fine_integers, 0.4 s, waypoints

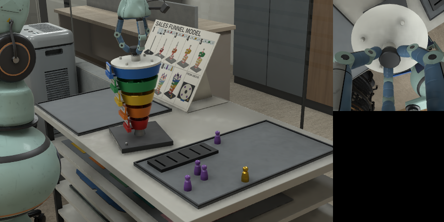R 365 44 1072, 0 1 -100, -92 -38 -1, 29, tips 0 -21 146, 21 12 145, -20 11 146. Base. Camera -327 -1188 1389, 51 79 -34, 83 -55 -3
36530,4377,107187,-26065,17379,50,2880,0,-2073,14563,2090,1182,14518,-1957,1100,14572,0,0,0

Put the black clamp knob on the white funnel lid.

36385,4189,107243,-27065,15902,154,3862,0,-2571,14604,2597,1431,14562,-2454,1416,14634,2,5,5
